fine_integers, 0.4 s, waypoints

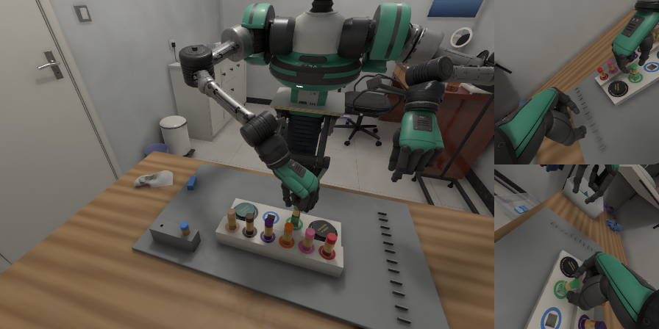R 516 43 883, 0 0 -100, 11 99 0, 16, tips 15 25 125, 15 69 125, 7 43 74, -10 41 66, -22 39 59. L 427 243 972, -1 -1 -100, -100 -1 1, 15, tips 15 -26 125, 16 -68 126, 6 -43 74, -10 -40 66, -21 -39 60. Base. Camera 928 50 1292, -77 -26 -59, -32 95 0
51598,4324,88286,1658,31354,-74,1573,1495,2505,12483,1488,6850,12540,662,4305,7412,-987,4059,6596,-2156,3878,5934,42669,24252,97183,22226,-22042,-20,1481,1492,-2601,12451,1565,-6827,12559,606,-4336,7397,-978,-3996,6618,-2095,-3908,5951,0,0,0

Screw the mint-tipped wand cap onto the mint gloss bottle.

51615,4375,88190,-10279,29626,-70,814,1496,3205,12484,1488,6350,12540,656,4318,7437,-990,4065,6602,-2132,3871,5933,42639,24298,97114,22217,-22031,-24,1476,1506,-2591,12454,1553,-6800,12553,598,-4332,7403,-986,-4012,6551,-2067,-3910,5967,-13,2,-1
